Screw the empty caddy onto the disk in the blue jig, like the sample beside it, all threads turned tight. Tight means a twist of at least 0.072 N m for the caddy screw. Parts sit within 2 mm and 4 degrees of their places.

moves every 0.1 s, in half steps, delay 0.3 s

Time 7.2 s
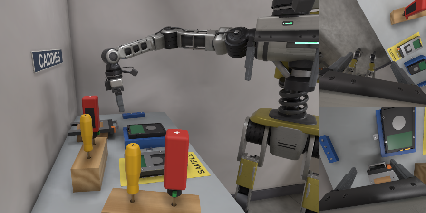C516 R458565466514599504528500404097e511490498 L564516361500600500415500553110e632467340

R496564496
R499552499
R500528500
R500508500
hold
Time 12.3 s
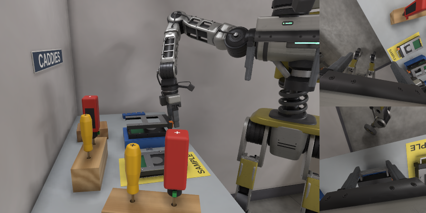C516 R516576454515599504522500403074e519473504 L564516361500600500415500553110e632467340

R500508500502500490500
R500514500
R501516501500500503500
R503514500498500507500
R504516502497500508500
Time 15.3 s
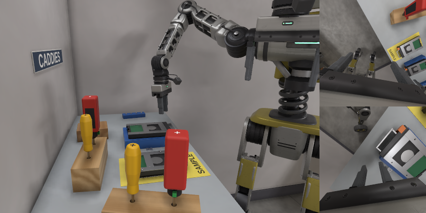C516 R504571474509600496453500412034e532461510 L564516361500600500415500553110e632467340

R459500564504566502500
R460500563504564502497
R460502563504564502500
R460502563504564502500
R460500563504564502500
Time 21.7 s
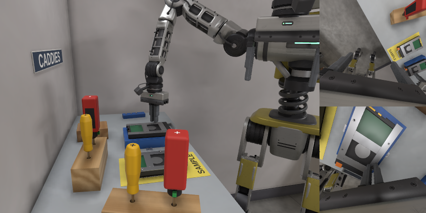C516 R495577459501600499415501553008e515456482 L564516361500600500415500553110e632467340

hold
R500502500500500500510
R500502500500500500508
hold
hold
R497486506
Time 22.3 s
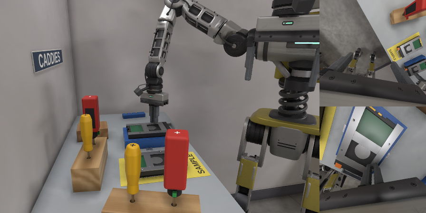C516 R495577459501600499415501553009e514457482 L564516361500600500415500553110e632467340

R493460515
R484456538
R469478569
R458496590
R455502595501500501500
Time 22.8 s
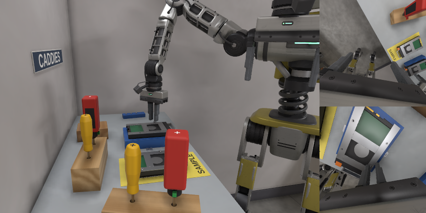C516 R494574460501600499415501553016e517454485 L564516361500600500415500553110e632467340

R455500595
R455500595e511522534
R455500595
R455500595
R457502594
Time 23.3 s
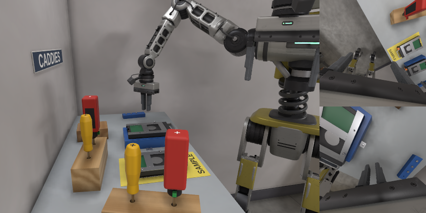C516 R484571483500600499416500554016e524457499 L564516361500600500415500553110e632467340

R457504591
R463518577
R473536556
R484548535
R493548515503500500500
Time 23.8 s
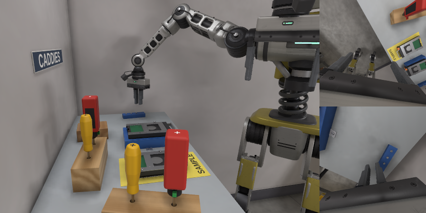C516 R472571510500600499416501553016e525467507 L564516362500600500415500553110e632467340

R498536504
hold
R500504500
R500500500
hold
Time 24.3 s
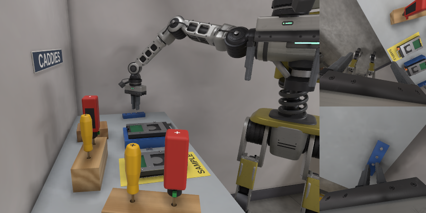C516 R468582518500600500415500553016e520478507 L564516361500600500415500553110e632467340

hold
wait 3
R500514500
R501526499
R501524499
R500516500
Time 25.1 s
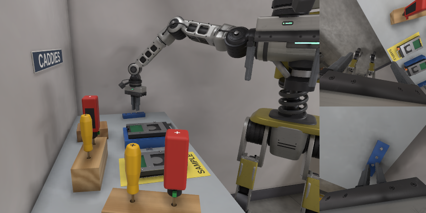C516 R468583518500600500415500553016e520478507 L564516361500600500415500553110e632467340

hold
R500502500
R500500500500500500484
hold
hold
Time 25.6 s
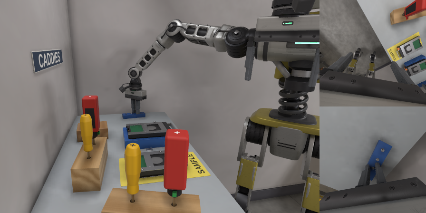C516 R468587518500600500415500553016e518482506 L564516361500600500415500553110e632467340

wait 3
R501470499
R502440493e517454506
R505426473e521440502
R507430449e521440496
R510456424
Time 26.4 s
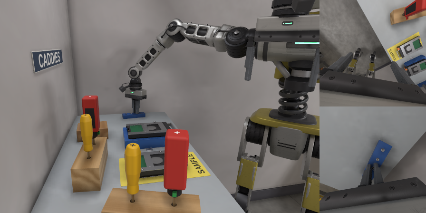C516 R468585518500600500415500553008e519480507 L563516362500600500415500553110e632467340

R513482407
R514496401
R514500401
R515500400
R515500400
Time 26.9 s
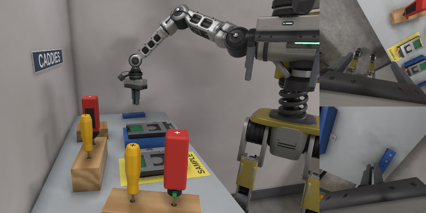C516 R470571502500600501415500553008e523466505 L564516361500600500415500553110e632467340

R515500400e479498470
R515502400e478502471
R513502404e479510475
R512502411497500500500
R508512439
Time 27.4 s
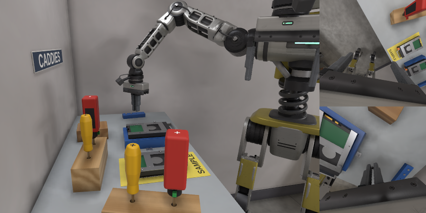C516 R474570474500600501415500553008e518464498 L564516362500600500415500553110e632467340

R504524469
R500518489
R500506497
hold
hold
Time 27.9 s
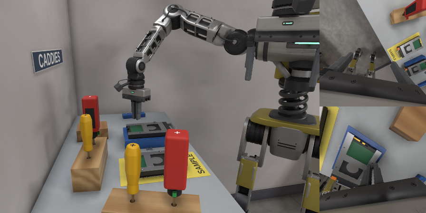C516 R476573455500600500415500553008e513469493 L564516361500600500415500553110e632467340

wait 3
R500506500
R500512500
R500512500
R500510500
R500508500
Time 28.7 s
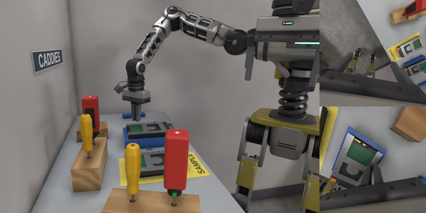C516 R476575454500600500415500553008e512470493 L564516361500600500415500553110e632467340

R500506500
hold
R500500500
hold
hold
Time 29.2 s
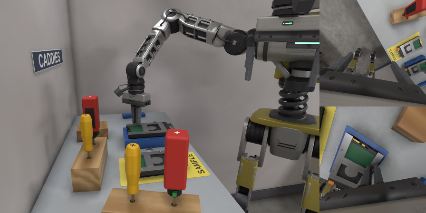C516 R476577454500600500415500553008e512472493 L564516361500600500415500553110e632467340

R500500500500500500510
R500500500500500500508
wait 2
R500486506
R497462514
R489458538
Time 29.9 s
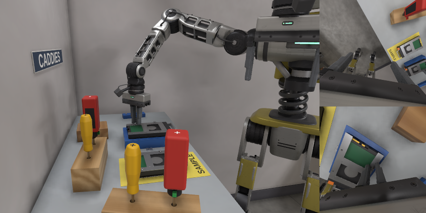C516 R476577454500600500415500553016e512472493 L564516361500600500415500553110e632467340

R481478573
R475496593
R474500600
R474500600
R475500598
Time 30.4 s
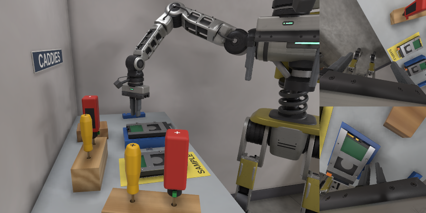C516 R474571463500600500415500553016e516466495 L564516361500600500415500553110e632467340

R475500598
R475500598
R475502596
R475506593
R478518579
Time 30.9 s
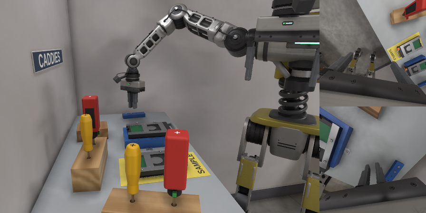C516 R468571491500600499415501553016e520467502 L564516361500600500415500553110e632467340

R485538559
R492548535503500500500
R495548515
R498536504
hold
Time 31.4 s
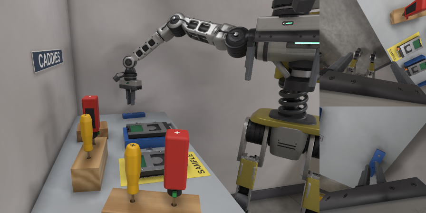C516 R462575514500600499415501553016e519477506 L564516362500600500415500553110e632467340

R500502500
hold
hold
hold
hold
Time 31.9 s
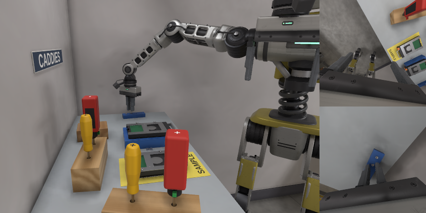C516 R462582516500600500415500553016e517482504 L564516361500600500415500553110e632467340

hold
R500514500
R500526500
R500524500
R500516500
R500508500
hold
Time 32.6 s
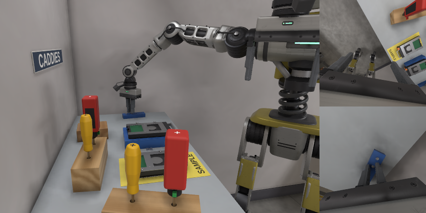C516 R462586516500600500415500553016e516484504 L564516362500600500415500553110e632467340

hold
R500500500500500500484
hold
hold
hold
hold
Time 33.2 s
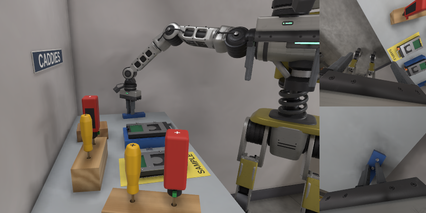C516 R462587516500600500415500553015e515486503 L564516361500600500415500553110e632467340

hold
R501470499
R502438493e515450507
R506424475
R514432448
R519456424
R523482409
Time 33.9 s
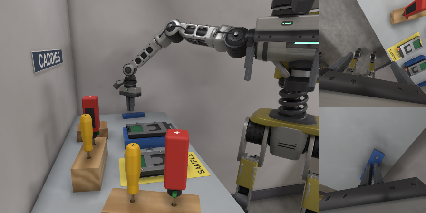C516 R462581515500600500415500553008e517480504 L564516362500600500415500553110e632467340

R526496403
R525500402
R525500402
R525500402
R526500403e485494473
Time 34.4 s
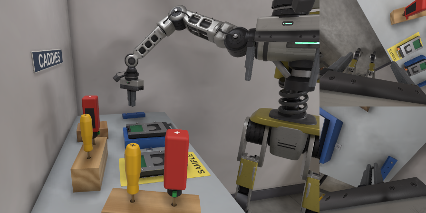C516 R467571494500600501415500553008e520467502 L564516361500600500415500553110e632467340

R526502403e482500473
R525500402e481508477
R525500402e479516478
R526502403e478526480
R525500402e476536481
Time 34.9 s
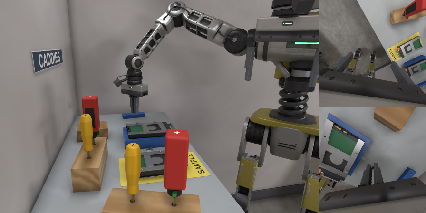C516 R473571467500600501415500553008e516465496 L564516361500600500415500553110e632467340

R523500403
R523502411e477574497
R514514439497500500500
R505522470e491554503
R500516489e496522498
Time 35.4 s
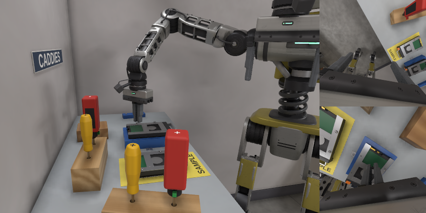C516 R480571440500600501415500553008e510474490 L564516361500600500415500553110e632467340

Re499506499
R500500497
hold
hold
hold
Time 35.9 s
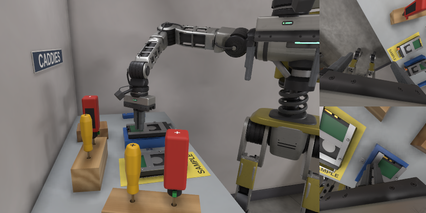C516 R482574431500600500415500553008e507486491 L564516361500600500415500553110e632467340

R500500500
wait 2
R499506499501500499500
R497512500
R499514501500500497500
R499508499
R500508500
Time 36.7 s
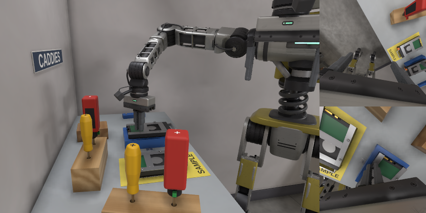C516 R482575431501600500415500553008e507487490 L564516361500600500415500553110e632467340

R500506500
R500504500
hold
hold
R500502500500500500510
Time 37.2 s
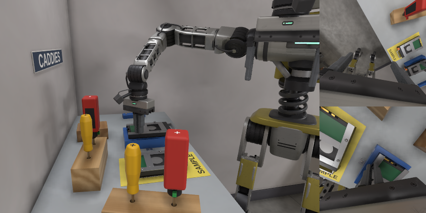C516 R482577431502600500415501553008e506487489 L564516361500600500415500553110e632467340

R500502500500500500508
hold
hold
R498490504e504504510
R497474508e507492513
R497464511e510470513
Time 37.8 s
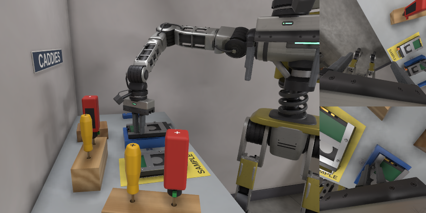C516 R482578431502600500415501553016e506487488 L564516361500600500415500553110e632467340

R492468527e513450510
R482484556
R471496580
R468500594501502501500
R467500598
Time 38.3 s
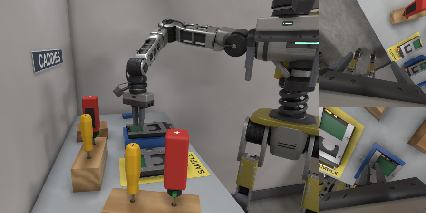C516 R481571435502600500415501553016e508481491 L564516361500600500415500553110e632467340

R467500598
R467502598
R467502598
R468500597
R468500597501498501500
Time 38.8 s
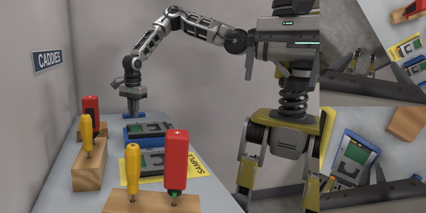C516 R472571459501600500416501554016e514469495 L564516361500600500415500553110e632467340

R468500597
R468502597500500500500
R468502597
R467504595
R470512587
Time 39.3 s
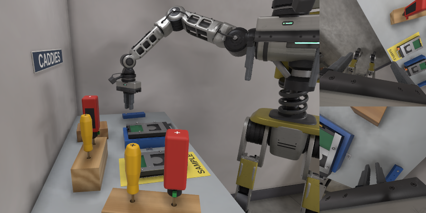C516 R464571487500600500415500553016e517470500 L564516361500600500415500553110e632467340

R477530566
R485544542
R492548521501500501500
R497542508
R499524501
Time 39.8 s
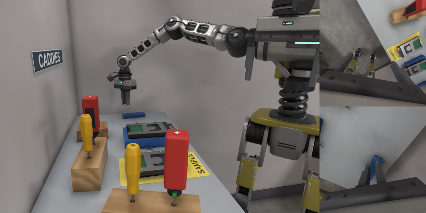C516 R456574511501600500416501554016e516480503 L564516362500600500415500553110e632467340

R500508500
hold
hold
hold
hold
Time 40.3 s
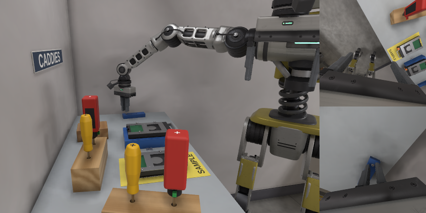C516 R455583513500600500415500553016e513487501 L564516361500600500415500553110e632467340

hold
R500512500
R500524500
R500524500
R500516500
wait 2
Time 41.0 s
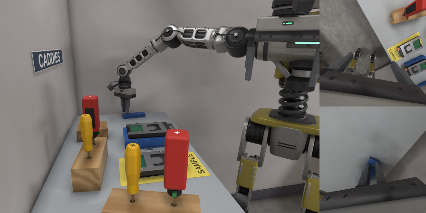C516 R455585514500600500416500554016e513489500 L564516361500600500415500553110e632467340

R500500500500500500484
hold
hold
hold
hold
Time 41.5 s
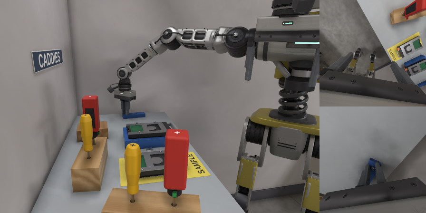C516 R455587514500600500416500554009e512490500 L564516361500600500415500553110e632467340

hold
R501470499
R503438494
R515424475
R529432450e527420511
R543456432e523426501
R551484418e516444493
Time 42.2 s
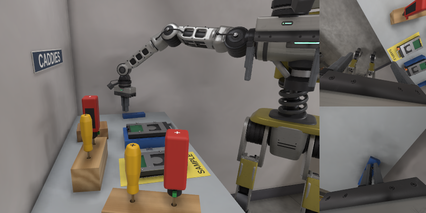C516 R455581513500600500416500554008e514485502 L564516362500600500415500553110e632467340

R553498411
R554500409
R556500411
R554500412
R553500411e494474470
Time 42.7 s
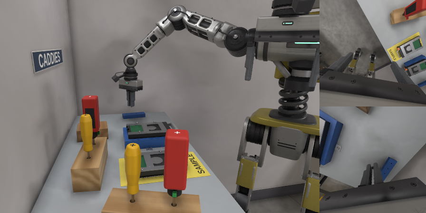C516 R466571494500600501416499553008e519467501 L564516361500600500415500553110e632467340

R553502411e490478463
R554502412e488482462
R554500412e488486462
R553498411e485490459
R553500411e483494456
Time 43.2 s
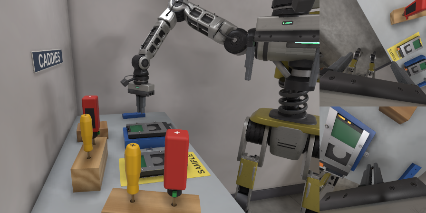C516 R481571469500600501415500553008e518459494 L564516361500600500415500553110e632467340

R551500415e481498454
R547502422e483502456
R532512444
R519522468497500500500
R509516486
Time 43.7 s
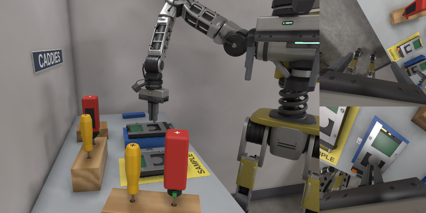C516 R496571444500600501415500553008e514457481 L564516361500600500415500553110e632467340

hold
hold
hold
hold
hold
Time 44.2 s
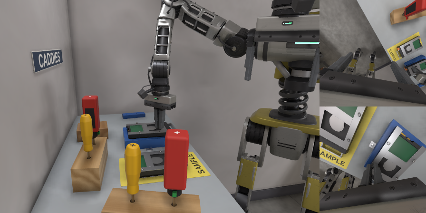C516 R501574435500600499415500553008e510459476 L564516362500600500415500553110e632467340

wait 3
R497506500
R497512500499500501500
R497514500
R500512500
R500508500
R500506500
hold
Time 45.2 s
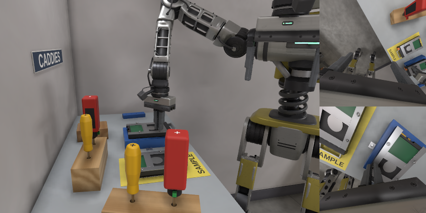C516 R500576436499600499415500553008e509461475 L564516361500600500415500553110e632467340

hold
hold
R499502499500500500510
R499502499500500500508
hold
